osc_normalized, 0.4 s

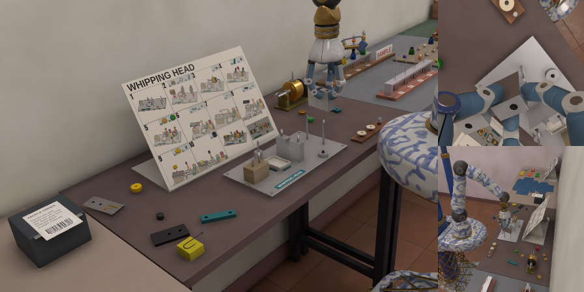R 368 96 149, 0 -1 -100, -31 95 -1, 20, tips 0 -17 146, 17 10 146, -15 8 146. Base. Camera -257 1056 581, 66 -60 -45, -70 -71 -9

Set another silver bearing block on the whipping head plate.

[-0.007, 0.102, -0.057, -0.003, 0.000, 0.263, 0.93, 0.000, 0.000, 0.000, 0.000, 0.000, 0.000, 0.000, 0.000, 0.000, 0.000, 0.000, 0.000]
